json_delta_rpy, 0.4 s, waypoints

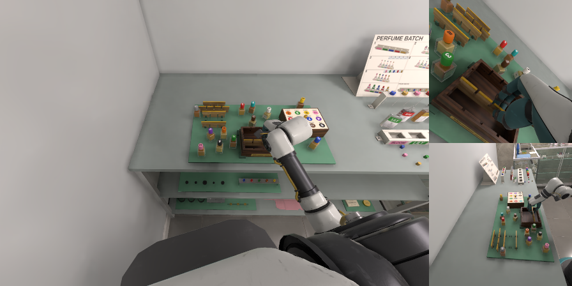R 440 -358 64, 4 -2 -100, 98 -18 4, 0, tips 14 38 124, 23 54 125, 6 52 125, -10 42 58, -22 42 52. Base. Camera 64 -25 656, 57 -16 -80, -28 -96 0

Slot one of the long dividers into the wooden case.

{"arm": {"position": {"x": 0.1, "y": 0.4, "z": -10.9}, "thumb": {"thumb_x": 0.2, "thumb_y": 7.1, "thumb_z": -2.2}, "index": {"index_x": -0.7, "index_y": -3.3, "index_z": -1.2}, "middle": {"middle_x": -0.2, "middle_y": -3.3, "middle_z": -1.4}, "ring": {"ring_x": -0.2, "ring_y": -0.6, "ring_z": 0.5}, "little": {"little_x": 0.3, "little_y": 0.0, "little_z": -0.1}}, "base": {"forward": 0.1, "left": 0.0, "turn_left": 0.0}}
